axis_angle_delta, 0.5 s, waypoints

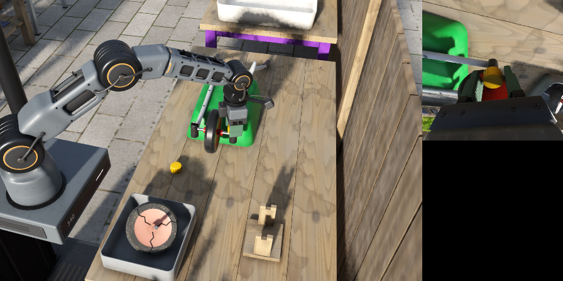R 529 356 155, 0 0 -100, 43 -90 0, 44. Camera 722 -634 1026, -19 71 -68, 96 27 1

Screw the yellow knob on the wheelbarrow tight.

position: 0.0 0.0 0.0; rotation: 0.75 -0.65 -0.13 0.5; gripper: 2.2
